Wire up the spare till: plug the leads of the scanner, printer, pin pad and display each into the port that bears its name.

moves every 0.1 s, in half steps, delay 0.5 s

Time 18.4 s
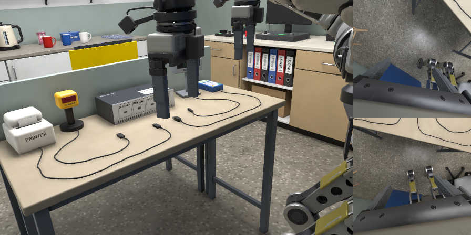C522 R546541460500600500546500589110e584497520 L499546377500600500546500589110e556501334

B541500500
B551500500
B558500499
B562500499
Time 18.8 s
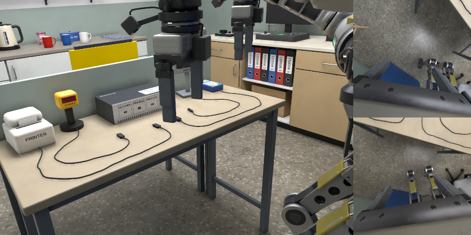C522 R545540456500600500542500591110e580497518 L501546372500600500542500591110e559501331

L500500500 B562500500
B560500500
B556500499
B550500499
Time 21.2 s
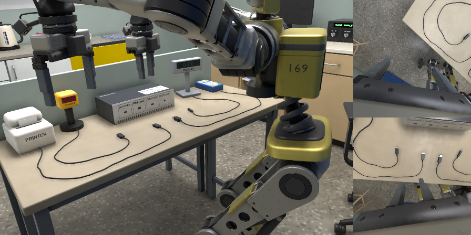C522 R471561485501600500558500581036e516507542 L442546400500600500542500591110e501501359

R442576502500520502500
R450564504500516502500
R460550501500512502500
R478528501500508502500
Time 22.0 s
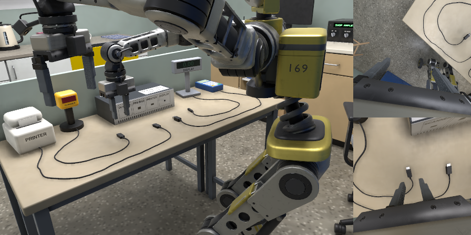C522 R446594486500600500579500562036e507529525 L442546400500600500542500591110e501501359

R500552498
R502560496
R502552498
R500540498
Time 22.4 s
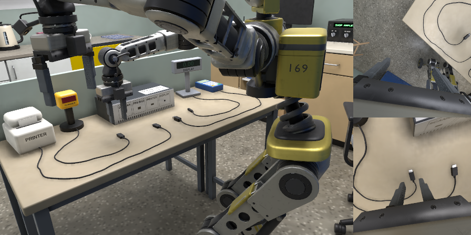C522 R445597487500600500580500560036e507532522 L442546400500600500542500591110e501501359

R500528500
R500514500
hold
hold
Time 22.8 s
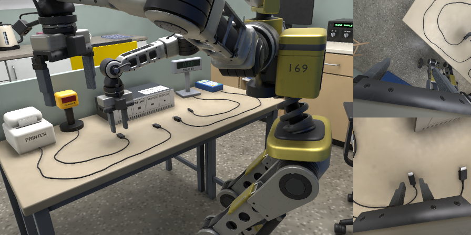C522 R445605486500600500580500561036e507537520 L442546400500600500542500591110e501501359

hold
R500500500500498500464
hold
hold
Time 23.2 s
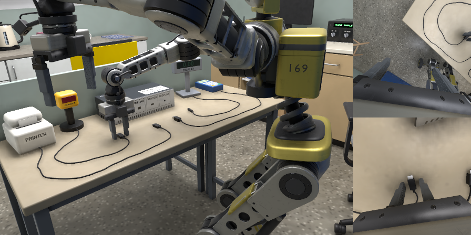C522 R445612486500600500580500561036e507541518 L442546400500600500542500591110e501501359

hold
R502486508
R507460522
R511446540
R520448557
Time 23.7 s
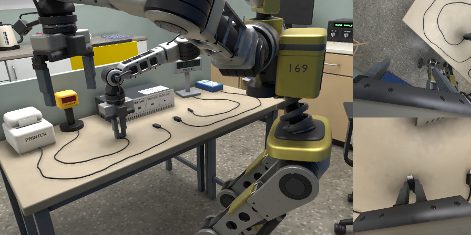C522 R445612486500600500579500561016e507541518 L442546400500600500542500591110e501501359

R524462571e517460584
R526480581
R520500575500498498500
R510514562
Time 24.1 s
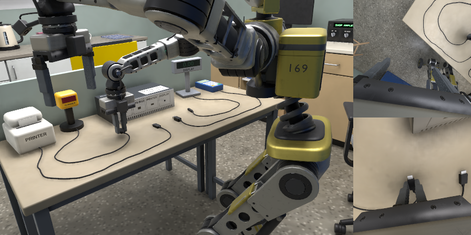C522 R446606489499600501579500561016e507538522 L442546400500600500542500591110e501501359

R497518544
R489512528
R489506518
R494502508
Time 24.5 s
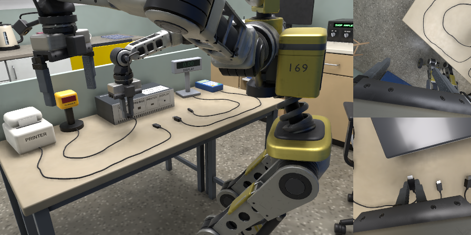C522 R451600505499600500579500561016e510530540 L442546400500600500542500591110e501501359

R496500504
hold
hold
hold
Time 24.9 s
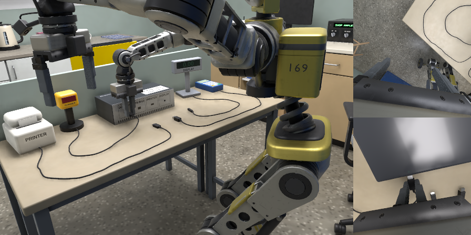C522 R450603514500600500579500562016e512532546 L442546400500600500542500591110e501501359

hold
R498500504
R496500510
R494500512
R490500512
R490500512
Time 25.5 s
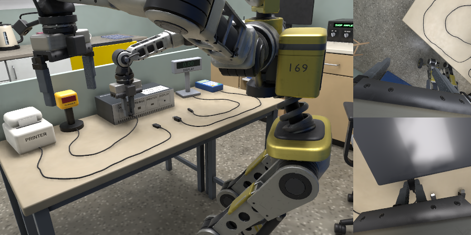C522 R449603515500600500578500562016e512532546 L442546400500600500542500591110e501501359

R488500514
R487500518
R485500520
R485500520502502504500
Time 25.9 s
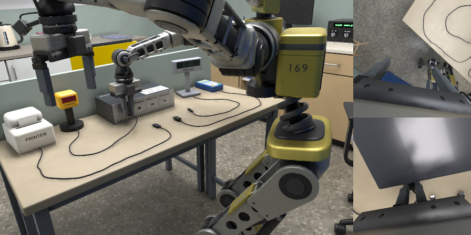C522 R448603517500600500578500562016e512533546 L442546400500600500542500591110e501501359

hold
R496500508
R502500500
hold
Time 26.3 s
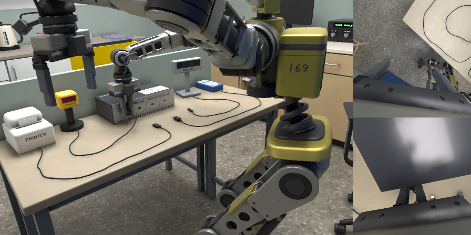C522 R447603517502600499578499562016e512533545 L442546399500600500542500591110e501501358

hold
R502500500
hold
R502500500500500500520
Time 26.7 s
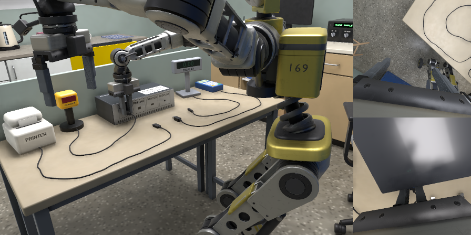C522 R447603518501600499579500562016e512534545 L442546400500600500542500591110e501501359

hold
hold
hold
R502494498
R506466494
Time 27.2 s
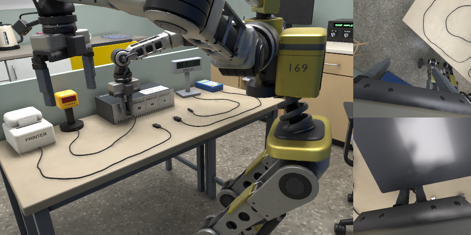C522 R447603518500600500579500562016e512533546 L442546400500600500542500591110e501501359

R514438488
R541440475500498500500
R571462464500494500500
R589484459500492500500
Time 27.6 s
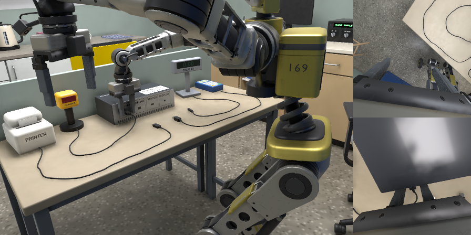C522 R447603518500600500579500562036e512533546 L442546400500600500542500591110e501501359

R595498457500492498500e525474535
R585502461500494498500e519478523
R567504470500496498500e512486516
R537502483
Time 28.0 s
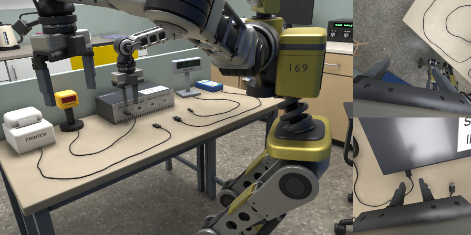C522 R454592514499600500578500563036e514526549 L442546400500600500542500591110e501501359

R512502494
hold
hold
R500534500
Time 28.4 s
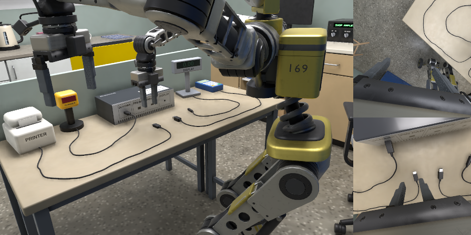C522 R472591505499600500574500567036e519520557 L442546400500600500542500591110e501501359

R502570500
R502582500
R500576500
R500558500
R500538500
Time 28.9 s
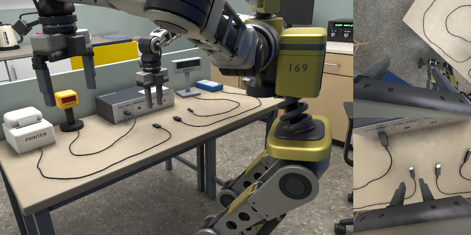C522 R476591504500600500574500567036e520520558 L442546400500600500542500591110e501501359

R500518500
hold
hold
R500500500500500500464
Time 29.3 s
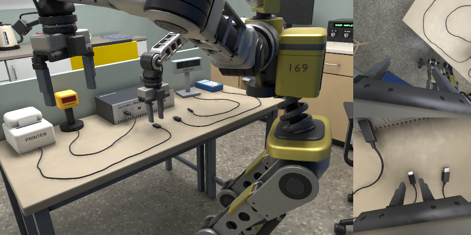C522 R476607504500600500574500567036e518528557 L442546400500600500542500591110e501501359

hold
hold
hold
R500494502
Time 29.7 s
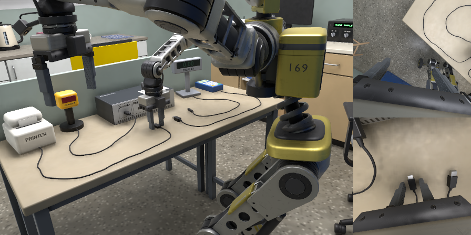C522 R476612504500600500574500567036e518531556 L442546400500600500542500591110e501501359

R502470508
R503442518
R503428532
R505428546
R508446566500504500500
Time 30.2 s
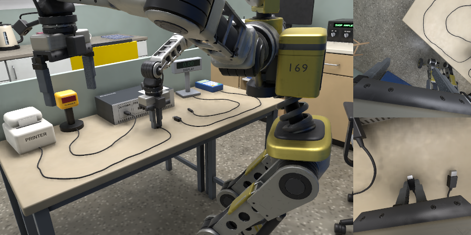C522 R476612504500600500574500567016e518531556 L442546400500600500542500591110e501501359

R508470582500508500500e545476547
R507496584500510500500
R504516574500508500500
R500538550
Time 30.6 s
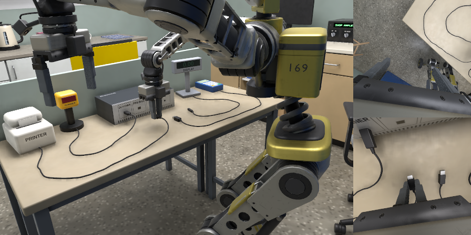C522 R476602508500600500574500567016e521526561 L442546400500600500542500591110e501501359

R493548528
R489536518
R484516516
R488504512
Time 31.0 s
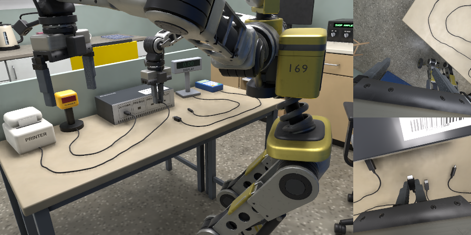C522 R478594524500600500577500563016e530521571 L442546400500600500542500591110e501501359

hold
hold
hold
R500500502
